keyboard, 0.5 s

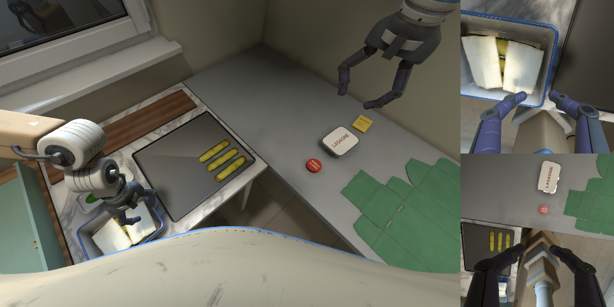R 270 274 297, 0 100 0, 73 0 -69, 41, tips 0 -29 146, 0 28 147. L -263 566 119, 3 100 -9, 61 5 79, 35, tips 0 27 146, 0 -25 146. Base. Head 0 60. Camera 664, 0 87 50, 100 0 0

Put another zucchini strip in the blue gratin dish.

L> d49 f5 w69 i1 q21 j1 z2
